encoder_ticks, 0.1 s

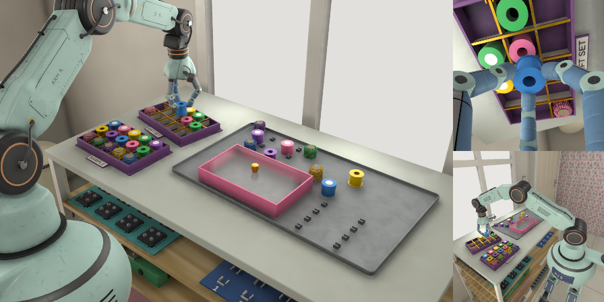R joints 76 50 62 9 66 -117, 140 -628 89, 0 0 -100, 80 61 1, 32, tips 0 -24 147, 21 12 146, -21 12 147. Torso joints 266. Base. Camera -872 301 737, 57 -64 -52, -75 -66 -2
2917,2620,2756,2153,2798,712,32,0,-24,147,21,12,146,-21,12,147,266,0,0,2048

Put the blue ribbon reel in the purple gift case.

2896,2651,2695,2151,2824,750,17,0,-22,146,19,11,145,-18,10,146,266,0,0,2048
